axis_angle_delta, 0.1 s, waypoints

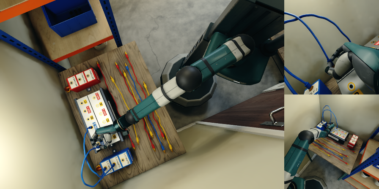R 767 -413 150, 97 7 -21, 10 -99 10, 2, tips 20 33 109, 19 55 109, 6 45 63. Base. Camera 522 -269 1032, -11 -6 -99, -42 91 -1

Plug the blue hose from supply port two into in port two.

position: 0.8 -0.8 -0.5; rotation: -0.53 0.72 -0.46 0.4; gripper: 0.0; thumb: 0.2 2.9 -2.2; index: 0.7 -2.6 -2.3; middle: 0.0 0.0 0.0
base: 0.1 0.0 0.0
